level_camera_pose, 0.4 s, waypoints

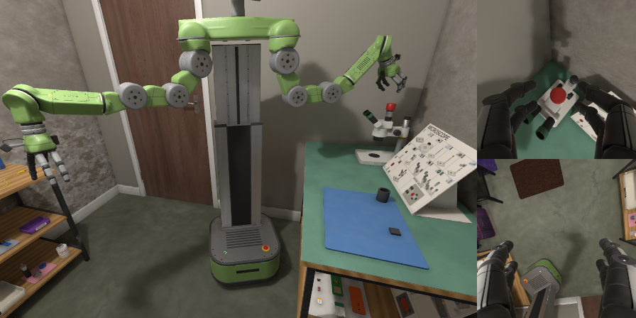R -647 351 652, 4 99 -14, -87 10 49, 126, tips 18 -74 147, 18 74 147, -18 74 147, -18 -74 147. L 808 169 1218, 56 79 25, 42 -1 -91, 62, tips 19 40 147, 18 -38 147, -18 -38 147, -18 38 147. Base. Camera 1348, -1 42 91, 100 3 0
R338588413504599486413510549126t500500500i500500500m500500500r500500500 L702542555556579525542499409062t500500500i500500500m500500500r500500500 B500500500

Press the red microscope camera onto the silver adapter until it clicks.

L689533552561576521534500406075t500506500i500493500m500493500r500507500
